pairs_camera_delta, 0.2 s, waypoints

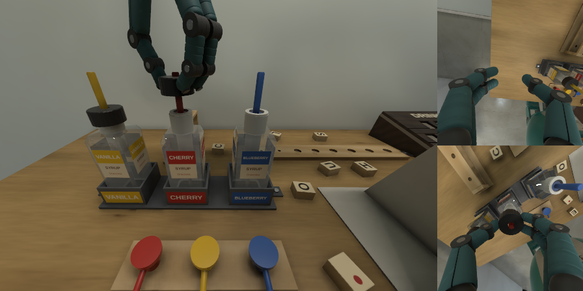R -55 -86 181, 3 88 48, 85 23 -47, 33, tips 0 -25 145, 12 25 147, -12 25 146. L -368 -159 195, 0 87 50, 100 -4 7, 40, tips 0 29 145, 12 -28 147, -12 -28 146. Base. Head 0 30. Camera 217, 0 -87 -50

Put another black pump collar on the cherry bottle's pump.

R: position x=+0 y=+13 z=+7 rotation rx=-0.4 ry=+0.2 rz=-0.3 grip=-15 thumb thumb_x=+0 thumb_y=+19 thumb_z=-7 index index_x=+0 index_y=-16 index_z=-5 middle middle_x=+0 middle_y=-14 middle_z=-4 | L: position x=+0 y=+0 z=+0 grip=+1 thumb thumb_x=+0 thumb_y=+0 thumb_z=+0 index index_x=+0 index_y=+0 index_z=+0 middle middle_x=+0 middle_y=-1 middle_z=+0 | head pan=-0.1 tilt=+0.0
